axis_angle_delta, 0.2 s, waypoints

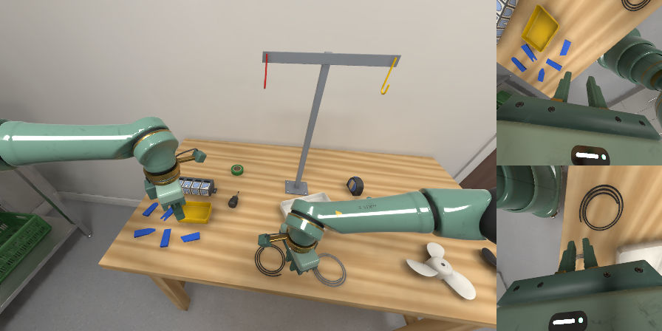R 372 -68 898, 0 0 -100, 89 45 0, 14. L 396 240 1040, 0 0 -100, -81 -58 0, 30. Base. Camera 128 14 1451, 74 12 -66, 16 -99 0

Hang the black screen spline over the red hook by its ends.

right position: 0.1 0.0 -0.7; rotation: -0.85 0.41 -0.33 0.1
left position: 0.0 0.0 0.0; rotation: 0.04 -0.56 -0.82 0.1
base: 0.0 0.0 0.0
